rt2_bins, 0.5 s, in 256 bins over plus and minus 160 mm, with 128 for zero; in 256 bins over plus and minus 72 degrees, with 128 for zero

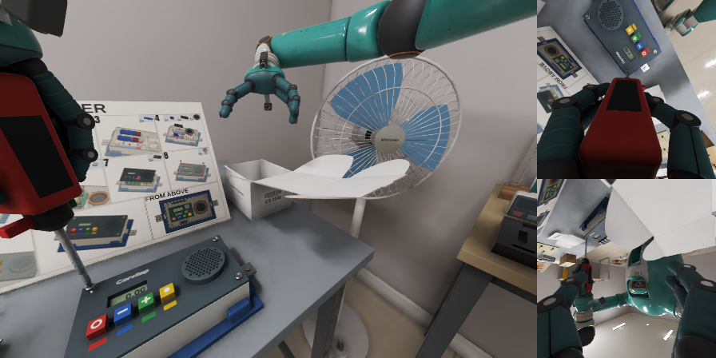R 434 -313 247, -51 65 -57, -78 -62 -1, 111, tips 0 -65 146, 12 64 147, -12 64 147. L 425 -25 198, 4 -2 -100, -64 77 -4, 35, tips 0 25 144, 12 -27 146, -12 -27 147. Base. Head -46 22. Camera 173 -67 255, 64 -67 -37, -72 -69 0

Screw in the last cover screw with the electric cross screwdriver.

0 128 128 128 128 128 128 29 128 128 128 128 128 128 128 128 128 128 128 122 128 128 128 214 128 128 128 128 128 128 128 128 128 128 128 128 128 128
